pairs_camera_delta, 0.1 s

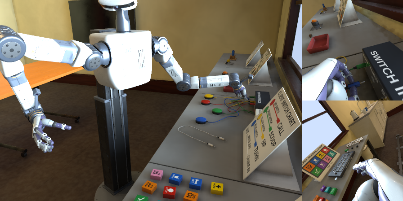R -344 131 900, 94 34 -9, -23 39 -89, 96, tips 15 -12 123, 21 106 124, 4 106 125, -13 107 122, -28 104 102. L 662 -4 1654, 46 87 18, -30 34 -89, 1, tips 18 -34 107, 19 -56 108, 7 -44 64, -10 -43 57, -22 -41 52. Base. Camera 620, -3 -94 -35

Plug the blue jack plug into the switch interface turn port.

R: position x=+0 y=+0 z=+0 | L: position x=+5 y=+0 z=-3 rotation rx=+0.1 ry=-0.3 rz=+0.1 grip=-1 thumb thumb_x=+1 thumb_y=-4 thumb_z=-2 index index_x=+1 index_y=+4 index_z=-2 middle middle_x=+0 middle_y=+0 middle_z=+0 ring ring_x=+0 ring_y=+0 ring_z=-1 little little_x=+0 little_y=+0 little_z=+0 | base forward=+0 left=+0 turn_left=+0.0
